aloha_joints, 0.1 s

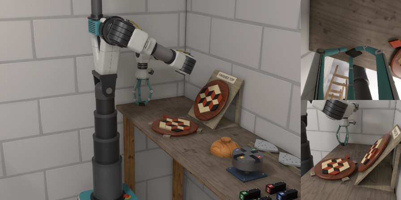R joints 63 0 -91 95 -114 91 15, 281 181 858, -5 0 -100, -16 -99 1, 34, tips 0 -22 199, 21 13 200, -21 12 200. Torso joints 440. Base. Camera -618 -1912 1596, 40 87 -30, 91 -42 0
[1.102, -0.003, -1.593, 1.661, -1.994, 1.592, 0.253, 0.20, 0.000, -0.022, 0.199, 0.021, 0.013, 0.200, -0.021, 0.012, 0.200, 0.440, 0.000, 0.000, 0.000]

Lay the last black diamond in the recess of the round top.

[1.144, 0.170, -1.603, 1.748, -1.920, 1.563, -0.023, 0.17, 0.000, -0.023, 0.199, 0.018, 0.012, 0.199, -0.018, 0.012, 0.199, 0.440, 0.000, 0.000, 0.000]
